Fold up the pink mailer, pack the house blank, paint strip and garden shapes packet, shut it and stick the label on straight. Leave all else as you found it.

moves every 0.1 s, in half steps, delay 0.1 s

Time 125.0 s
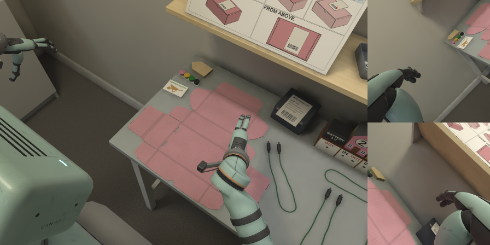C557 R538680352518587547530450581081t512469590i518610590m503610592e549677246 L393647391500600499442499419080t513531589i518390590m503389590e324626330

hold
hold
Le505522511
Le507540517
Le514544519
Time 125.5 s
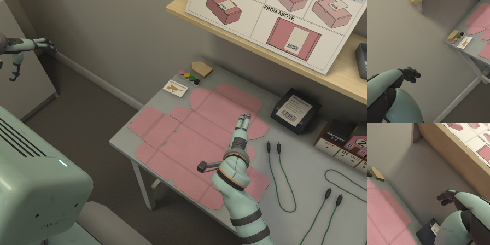C557 R538680352517587547530450581081t513469589i518610590m503611591e549677246 L393647391500600499442499419080t513531589i518390590m503389590e325631331

R504498499t500503503i500496503m500497503 L512500499t500497503i500504503m500504503e514538522
R513496508t500509507i500491507m500491507 L552512504505502496500t500492507i500510507m500509507e522512536
R522500516t500511509i500488509m500488509 L593526509507504492500t500489509i500513509m500512509e528500552
R528500522t500509507i500488508m500487508 L611526513509506491500t500490507i500512508m500512508e538480562
R528504522t500506504i500488508m500488508 L611528513509506491500i500510507m500512508e539466560
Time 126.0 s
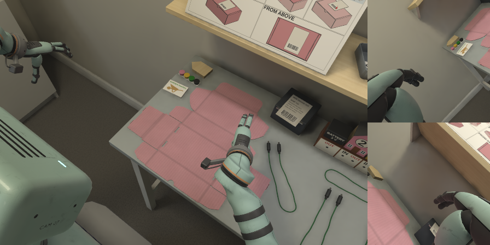C557 R542681356517587547530450581081t513479597i518599598m503599600e550675248 L410652394503600503440504420080t513521597i518402599m503400599e331633343

R526502518t500504502i500489506m500488505e503494508 L608530508509506491500t500496502i500510506m500511506e541452559
R523504518t500504502i500488505m500488503e505492514 L605530508509506491500t500496502i500511505m500511504e549448561
R521504519t500506503i500487502m500488501e505488514 L599528510510506490500t500495503i500513503m500512502e558482562
R523506518t500507504i500491501m500489501 L595528512509506489500t500493504i500510502m500511501e566548563
R520508517t500507503i500490500m500488500 L597528511507506490500t500493503i500506500m500506500e576588561
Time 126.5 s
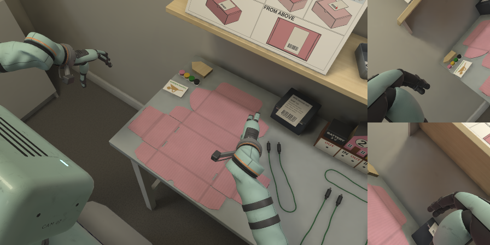C557 R548683362517587547530450581081t513487602i518580605m503581605e551672252 L438661398510599510437515424080t513514602i518419606m503418605e346629360

R519512516t500510502i500494500m500495500 L596530509509506491500t500490503i500504500m500504500
R518512514t500511501i500494500m500495500 L593530509509506491500t500489502i500503500m500504500
R517514513t500511501 L590530508509506491500t500492501i500503500
R515514514 L588530508510506490500t500495500
R515514514t500507500 L583532509510504490500t500496500
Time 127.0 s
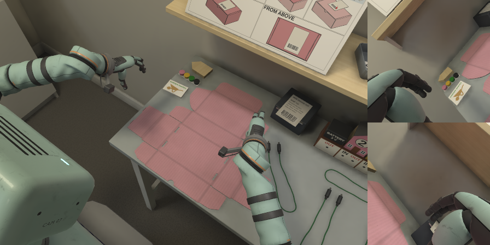C557 R553687367517587547530450581059t513501604i518573605m503573605e551672255 L463671402518597517434525429064t513501605i518424606m504424606e367650370

R514514512t500504500i500497500m500499500 L579534509509504491500t500498500i500499500
R511516509t500514500i500491500m500495500 L577532511509506491500t500491500i500506500m500504499
R511516509t500503500i500498500m500499500 L576534509509506491500t500498500i500500499m500501500
R510516510t500499500i500503500m500501500 L573536508509504491500t500493500i500504500m500502500
R509518509 L567536510509504491500t500502500i500497500m500498500
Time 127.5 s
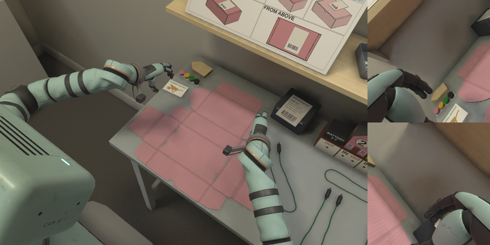C557 R557693371517587547530450581048t513509605i518569605m503571605e550672257 L485681406525594523433534434056t513495605i518427605m504426605e385662370

R508518507 L564536510509506491500
R506516505 L560538511509506491500
R505516506 L555540511509504491500
R505518506 L551542512509504491500
R504516505 L545546511509506491500
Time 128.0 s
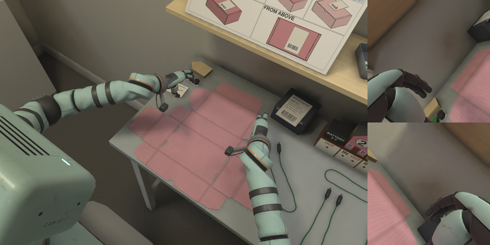C557 R559699373517587547530450581053t513506605i518572605m503572605e548673259 L502692410533590529433544440059t513496605i518425605m504424605e399669367

R502514503 L535550511509506491500
R504514502 L525548511507504492500
R501506502 L511530505
L500508500
L497498500502500499500
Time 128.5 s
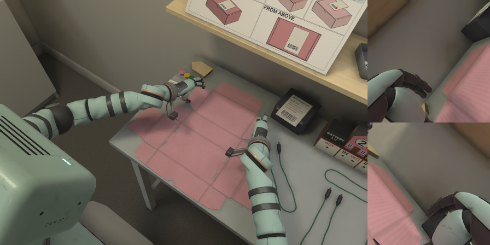C557 R560702374517587547530450581053t513506605i518572605m503572605e547674260 L508701412538587531433549445059t513496605i518425605m504424605e404673363

hold
hold
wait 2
L498494497
hold
L497494500
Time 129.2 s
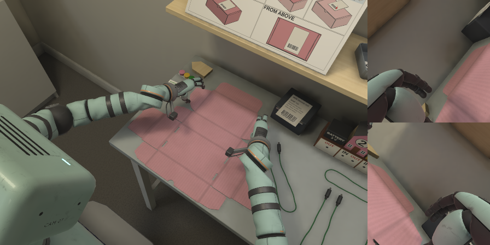C557 R560702374517587547530450581053t513506605i518572605m503572605e547674260 L508701412538587532433550445059t513496605i518425605m504424605e404673363

hold
L499496498
hold
R497508500 L499508498
R496522501 L496526498499500498500
R497528500 L494532499
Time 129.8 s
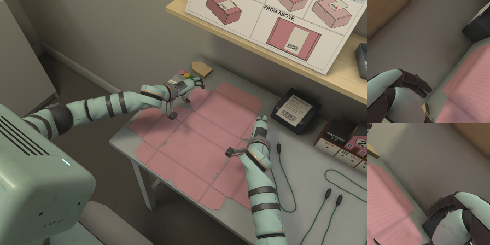C557 R560704374517587547530450581053t513506605i518572605m503572605e546675261 L508703412539587532433550445059t513496605i518425605m504424605e404674362

R498524497 L496526498
R494516492 L495516494
R492512489e498506494 L492510489
R482508476t501493500e499512478 L482506476t501505500
R468506456t501490500e494524458 L468504456t502509499
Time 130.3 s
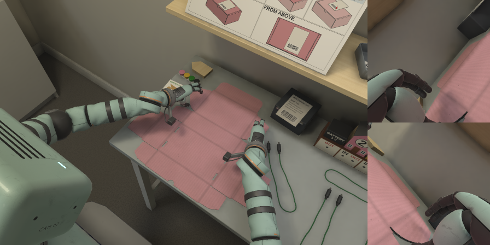C557 R558707372518587547530450581045t512515604i518572605m503572605e545677258 L506707410539586531433550445052t512489605i518425605m504424605e402677360

R460504445500502500500t501487500e489530448 L458502446t502512499e452524478
R459504443t501484500 L457502445t502514499e453522480
R461504447t501482500 L462502448t501514499
R465504452t501482500 L466504453t501514499
R469506458t501481500 L468504459t500514499
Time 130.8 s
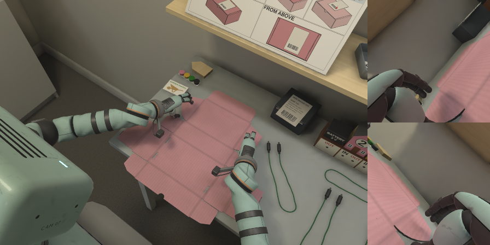C557 R548707359518586547531450581047t513513604i518572605m503572605e542684245 L496707397539586531433550445055t513493604i518425605m504424605e390683354

R472508458t501481499 L470506460t500514499
R480508470t501480499 L479506471t500514499
R489508485t501479498 L489506485t500515498
Rt501478498 Lt500516498
Lt500517498
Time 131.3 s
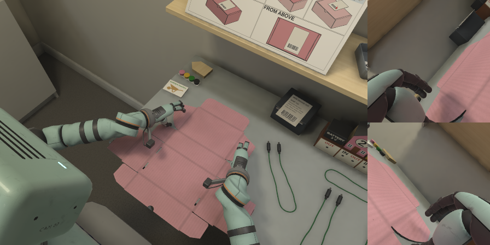C557 R543707352518586547531450581050t513510605i518572605m503572605e540686239 L491707389539587531433550445057t513494605i518425605m504424605e385685350

Rt502478497 Lt500516498
R500510500 L500506500
R502504503 L502500503
R505492506 L505488506t501514497
R504474505t501483496 L505470506
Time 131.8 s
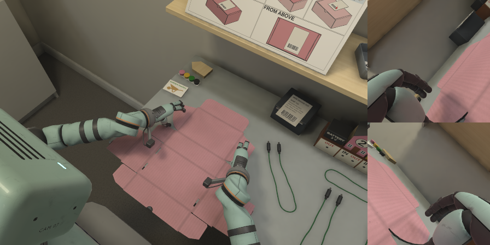C557 R543706352518587546531450581056t514504605i518572605m503572605e541685240 L491706390539587531433550445063t513500604i518425605m504424605e386684351

R504460505498502501500t500489497 L501456494502502499500t500504498
R509464516487508509500t499506500e518476539 L491462450501520504500t499492501e477474522
R514480527475516516500t498513502 L482476404500538507500t499489502e458464528
R518490534467518519500t499514502 L479488384500546510500
R517496537465520520500 L479494379498550511500
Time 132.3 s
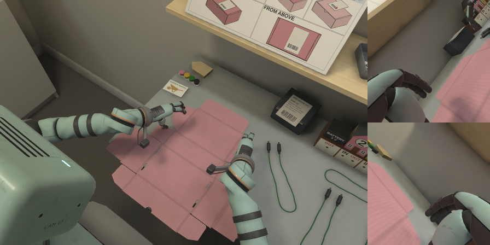C557 R546700357513594533541465584061t513499603i518572605m503572605e544680253 L490699377541588524422547458063t512500604i518425605m504424605e379678357

R517500537467520522500t500505501 L480494378497550510500
R516506533467520522500 L482494377497550510500
R516512528467520522500 L484496373498550511500
R513516525467520522500 L484500373498550511500
R510522520465520520500 L486506372497550512500
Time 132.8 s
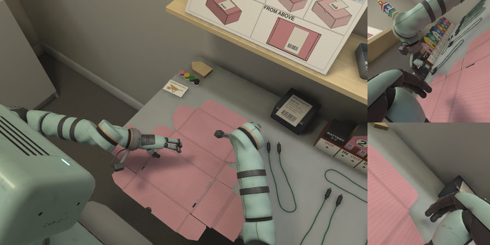C557 R551703366495600500561503580054t513506605i518572605m503572605e539671276 L485698343538592505408539498060t513497604i518424605m504424605e377671362

R505524516469518518500 L490512374497548512500
R501514509483510510500 L502524377498548511500
R500502500495504504500 L511534390497546510500
L508536430498530507500
L502532472
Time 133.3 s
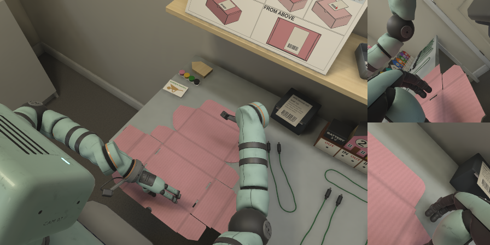C557 R551707368483597482567525570054t513506605i518572605m503572605e536665285 L485705312528595489412530536060t513497604i518424605m504424605e391672364

L500524493
L498516497
L499512498
R499496496 L502508499
R495496489495500504500 L502504499
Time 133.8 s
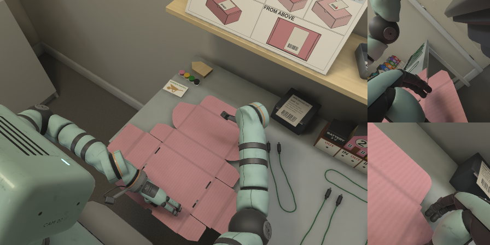C557 R551707368483597482567524570054t513506605i518572605m503572605e536666285 L485711311527595488412530538060t512497604i518424605m504424605e391674363

R490496483493498508500
R487494482491498509500 Lt501500501
R489494481491500509500 L499496498
R492496489494502505500 L499478498t501499501
R495498494497500502500 L502462499504500499500
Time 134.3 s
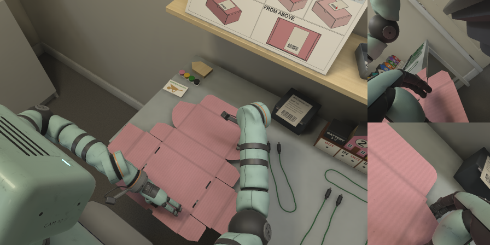C557 R549707364477594476565533569054t513506605i518572605m503572605e535666285 L485710311527596488412530537060t513497605i518424605m504424605e391674363

L510466507526494498500e527496503
R500496497 L520480517549486496500t500500499
L527488523560482494500
L528492522562482494500
L528498522562482494500
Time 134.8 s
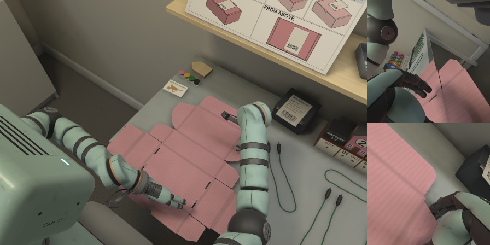C557 R548707364476594475564534568054t513506605i518573605m503572605e535666285 L490704316529592526409518538059t513496604i518424605m504424605e401679359

L529502523562482494500
L529508523562482494500
L529512523562484494500
L528516522564484493500e545514467
L525518521560484494500e543508471
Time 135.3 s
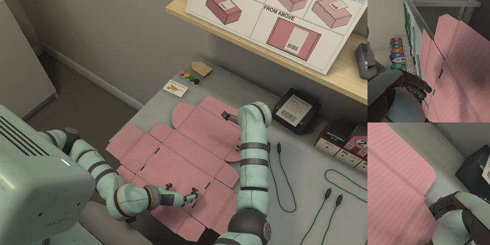C557 R548707364476594475564534568054t513506605i518573605m503572605e535666285 L498706325525560576404503529059t513497604i518424605m504424605e414686348

L515524511538490497500
L504528502
L499518498
hold
L497500500
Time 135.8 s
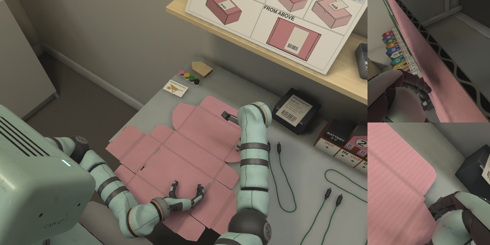C557 R548707364476594475564534568054t513506605i518573605m503572605e535666285 L501711328521540589403499523060t513497604i516424605m504424605e417687344

Li502500500
hold
Ri500499500
R497496500
R496498498 Li503501500
R496498498
hold
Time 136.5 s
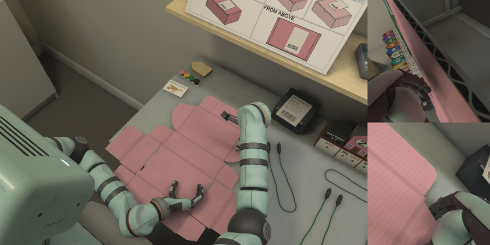C557 R548707364476594475564534568054t513506605i518573605m503572605e535666285 L501711328521540589403499523060t513497604i517424605m504424605e417687345

hold
R492480489502498499500 L499502498
R486462481505494496500i500498501 L499506498
R483440473509488491500e519512471 Li503500501
R478420467512478489500m500501500 L497504500i504500501
R475412452516460488500i500493501
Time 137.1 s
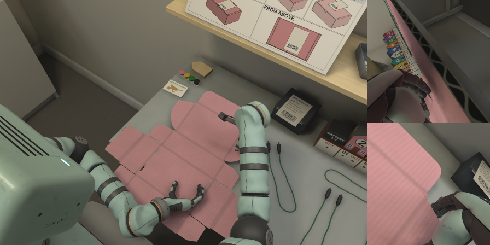C557 R546697360483596479561527574057t513506605i518578605m503572605e539669279 L501711327521540589403500523059t513497604i516425605m504424605e416687344

R470414438520442490500t500499500i501492500m500501500 Li505499500
R467424428523434491500i501491500
R465436422524430492500t500498500m500502500 Li506499500
R463448418524428495500
R462458414524426500500t500498500m500502500e511524420
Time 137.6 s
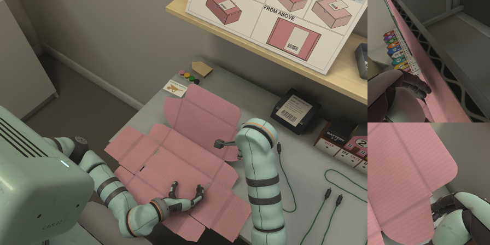C557 R538677342500600497512503599056t513505605i518573605m503574605e547674259 L501711327522540589403500523059t513497604i517425605m504424605e416687345

R462474414524428505500i500497501e497532421 Li506498500
R460488415523430508500e486536423
R455502419523436511500i500498501e476538426
R455514424521442512500i500499500e465538432 Li506498500
R458526432518448514500t500501500m500499500e458538439
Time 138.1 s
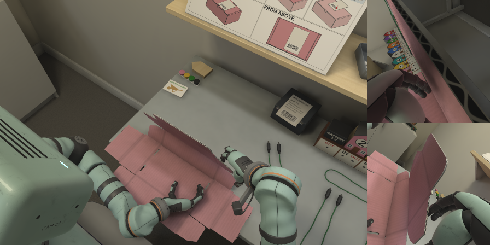C557 R527673320490598518452479585058t513503605i518573606m503575605e542684238 L501711327522540589403500523059t513497604i517425605m504424605e416687345

R459536441515454514500i500500499 Li507498500
R461544447512464513500t500505500i500499500m500498500
R464546454509474513500t500511500i500495500m500496500
R472542466507480510500t499500500i501501500m500499500
R480534475505486506500t500497500e463518477
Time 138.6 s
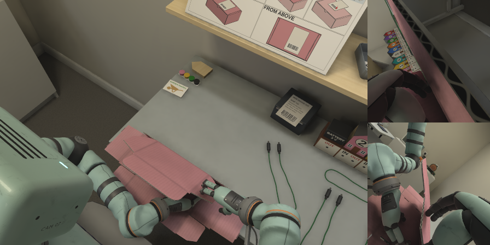C557 R517683306473593525430463562052t513508605i517572606m503573605e532691226 L501711328522540589403501523059t513497604i518425605m504424605e416687345

R489518485502492503500
R499500498500498500500t500497500i501503500m500501500 Li506497500
R513474518494510495500m500501500
R526452536490520490500t500498500i500502500m500502500
R537442550488528487500e558468552
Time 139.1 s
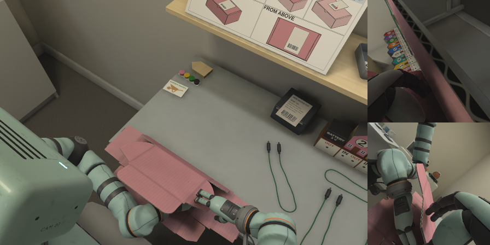C557 R516684305472593524430463561057t513505605i518576605m503574605e533691226 L501711328521540589403501523059t513497604i518425605m504424605e416687345

R544444560485538486500e559462561
R556454560482548486500e557458555
R567466555481554487500e553454548
R578478542482552489500i500499500e544456533
R584490523483548490500t500499500e535464517
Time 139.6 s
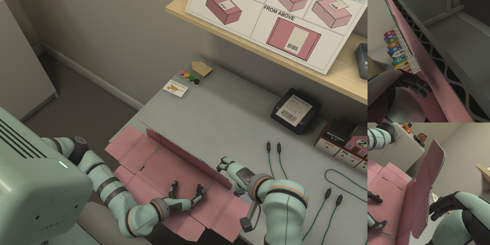C557 R532673321492599515457483589060t513504605i518577605m503575605e548679240 L501711328522540589403501523059t513497604i518425605m504424605e416687345

R575496505488536494500t500504500i500497500m500498500e522476499
R555502484495524496500t500509500i500494500m500497500e509492481 L498504501t500502500i507495500m500498500
R503520450508510501500t501514499i500491500m500495499e469534444 L498494501t500508500i508488499m500493500
R449540423522500506500t500498500i500501500m500501500e418576411 L497484502496498505500t500513499i508482496m500488500
R427544427529496509500m500502500e383586412 L486478515474492512500t500516497i508475493m500484498
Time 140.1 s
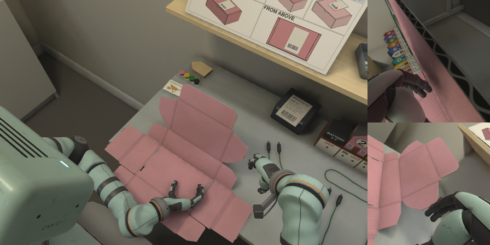C557 R543676315496599514478486597045t513513604i518569605m503572605e542684229 L501710328521541589403500523069t513501604i521419605m503420605e416687345

R428546446530494508500t500494500i500502500m500500501e366578432 L472476530453486520500t500516494i502477490m500483494
R436548470530494508500t500496500i500501500m500501500e358564455 L467476539444484521500t499513494i495490495m500487494e467502509
R445550489528494507500t500499500m500500501e360546474 L466478542443484520500i492499499e472502506
R434550498528494507500m500501500e367528471 L467480544441482521500i493504501e478502501
R416552500529494509500i500499500e382506447 L467482544444486521500
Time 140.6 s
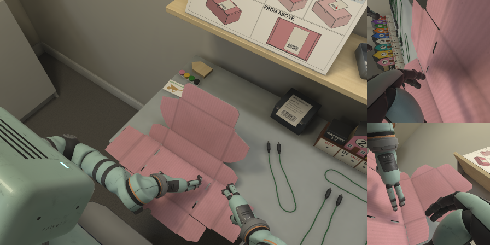C557 R526689306488590541476457587055t513505605i518573605m503574606e505699215 L493705336500579562401491512080t512521598i520398597m503400599e408688346

R382552497530494508500i500499500m500499500e397484417 L468492541449504518500t501501499
R351554490530494508500t500499500i499500500m500500499e403464398 L466502542452524513500e450474544
R330556468530494508500t500504500i500497500m500498500e405442386 L464510546455538506500e440470544
R330554451528494507500t500501500i500499500m500499500e406428398 L465514548457546502500e444468539
R393534462516496505500t500504500i500497500m500498500 L465514548457548502500e461470531
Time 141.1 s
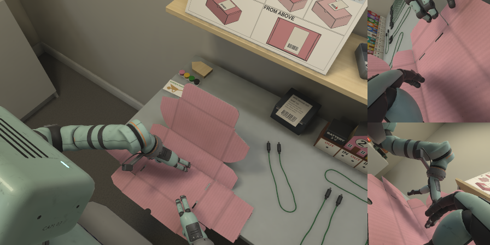C557 R489704302479574564476433570053t513507605i518572605m503573605e476688189 L484706347495598520407488534080t513522597i518400597m503400599e395681356

R464510484505498504500t500499500i500501500m500501500 L470516544461544501500
Rm500501500 L486524528476528501500
Ri500502500m500501500 L497528510
L500516497
L498504494
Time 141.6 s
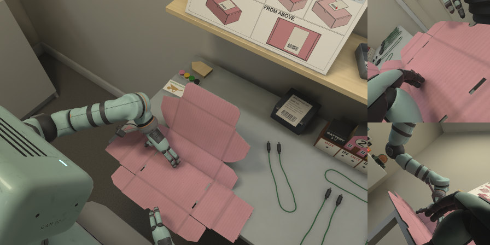C557 R480707299477571567477429567053t513507605i518572605m503573605e474685187 L479712354498600497419500559080t513522597i518400597m504399598e393679358

hold
hold
R500498500
hold
R502508506 L499506496
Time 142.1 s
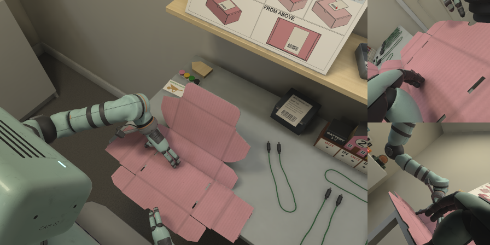C557 R480707299477571567477429567053t513507605i518572605m503573605e474686187 L479712354498600497419500559080t513522597i518400597m503399598e393679358

R511526519 L499514496
R514528532 L499518496m501501501
R508512541e532528531 L499516496501500504500m501501502
R503486535e533520521
R500460517500498500500e513508511 Lt500499501m502501503
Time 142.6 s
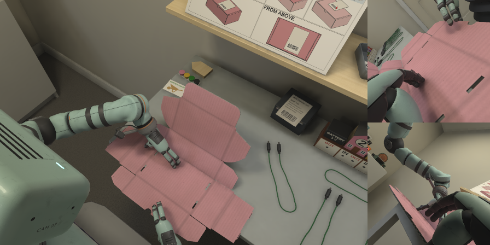C557 R481711307477571567477429567053t513507605i518572605m503573605e480691194 L479713354500600497419502558080t513522597i518400597m503399597e392680357

R503442510e504508512
R513432521e523516521
R522436531497500500500e539524536 Lm502501503
R530448540494500499500t497505500e551526549 Lt500498501
R533466548493500498500t497506500e555528559
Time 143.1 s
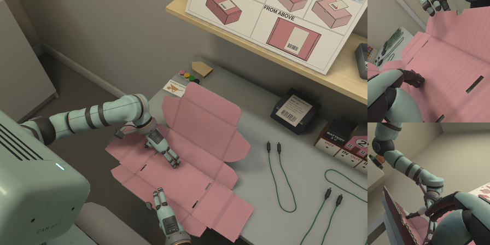C557 R484697312477572565476430568058t515502604i518573605m503573605e487696201 L479712354500600497419502558080t513523597i518400597m503399598e392680357

R534480550492500496500t496507500
R533494548489500495500 Lt500498501
R530504545489500495500t495507500e552512554 Lt500497501m503502503
R526510538490500497500t495507500e553506538
R521514529493500498500t494507500
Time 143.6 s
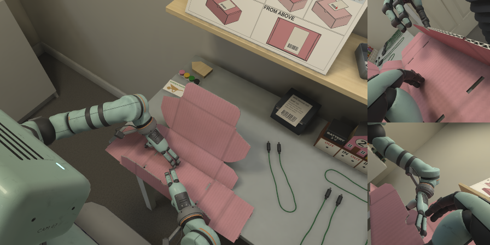C557 R492695324479578558474438574056t515504604i518573605m503573605e500700216 L479712354500600497419502558080t513522597i518400597m503398599e392680357

R514512519495500496500t494508500
R508506511
R499496496503500500500t494505499 Lm503503502
R488484477508500501500
R477482462512500503500t496502499
